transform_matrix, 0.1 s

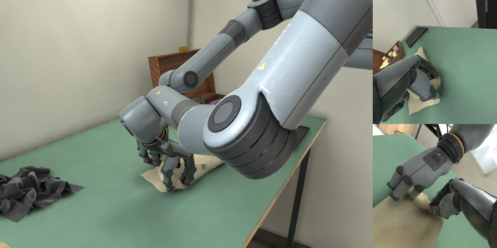R 516 107 827, 0 0 -100, 4 100 0, 0, tips 16 37 124, 24 50 125, 6 50 125, -14 43 56. L 425 131 798, -1 0 -100, 24 97 0, 36, tips 16 -20 124, 26 -73 124, 6 -73 125, -13 -40 67. Base. Camera 42 745 1224, 48 -81 -34, -85 -52 4
right matrix: -0.999 0.040 0.002 0.516 0.040 0.999 -0.002 0.107 -0.002 -0.002 -1.000 0.827; gripper: 0.000; thumb: 0.016 0.037 0.124; index: 0.024 0.050 0.125; middle: 0.006 0.050 0.125; ring: -0.014 0.043 0.056
left matrix: -0.970 0.245 -0.007 0.425 0.245 0.970 0.002 0.131 0.007 0.001 -1.000 0.798; gripper: 0.036; thumb: 0.016 -0.020 0.124; index: 0.026 -0.073 0.124; middle: 0.006 -0.073 0.125; ring: -0.013 -0.040 0.067
base: 0.000 0.000 0.000

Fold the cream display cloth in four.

right matrix: -0.999 0.041 0.002 0.516 0.041 0.999 -0.002 0.107 -0.003 -0.002 -1.000 0.828; thumb: 0.021 0.070 0.109; index: 0.023 0.033 0.117; middle: 0.006 0.036 0.116; ring: -0.013 0.043 0.056
left matrix: -0.970 0.245 -0.007 0.425 0.245 0.970 0.003 0.131 0.008 0.001 -1.000 0.795; thumb: 0.017 -0.020 0.124
